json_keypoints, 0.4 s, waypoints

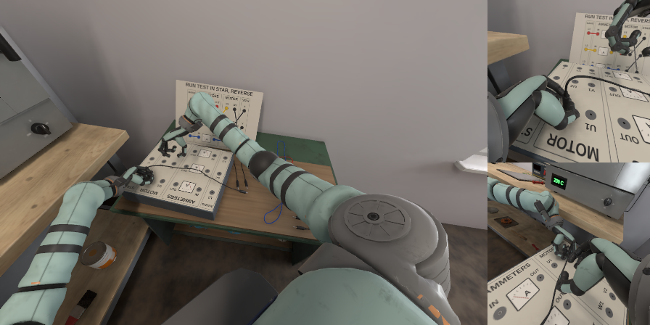R 580 -108 173, -40 25 -88, 53 85 1, 12, tips 14 22 90, 14 57 92, 5 37 63. L 606 -22 86, -16 -74 -66, -98 21 0, 0, tips 18 -34 87, 16 -48 91, 5 -38 53. Base. Head -36 41. Camera 143 -52 612, 50 -44 -75, -57 -81 9
{"right": {"points": [627.8, -138.0, 278.9, 571.5, -121.1, 173.1, 588.4, -94.0, 173.3], "thumb": [14.1, 22.2, 90.0], "index": [14.2, 56.6, 91.7], "middle": [5.1, 36.8, 62.6]}, "left": {"points": [625.1, 66.6, 165.2, 595.9, -19.6, 86.4, 615.4, -23.8, 86.4], "thumb": [17.6, -33.7, 87.4], "index": [15.7, -47.5, 90.8], "middle": [5.3, -37.8, 53.0]}, "base": [0.0, 0.0, 0.000], "head": [-0.620, 0.718]}

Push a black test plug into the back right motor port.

{"right": {"points": [627.9, -137.0, 278.9, 571.6, -120.4, 173.1, 588.4, -93.2, 173.2], "thumb": [14.2, 22.0, 90.0], "index": [13.7, 56.6, 91.6], "middle": [4.8, 36.5, 61.9]}, "left": {"points": [627.5, 67.5, 159.9, 597.7, -18.7, 81.2, 617.4, -23.0, 81.0], "thumb": [17.9, -48.4, 80.0], "index": [19.2, -29.6, 80.5], "middle": [5.3, -37.6, 53.2]}, "base": [-0.1, 0.0, 0.000], "head": [-0.619, 0.718]}
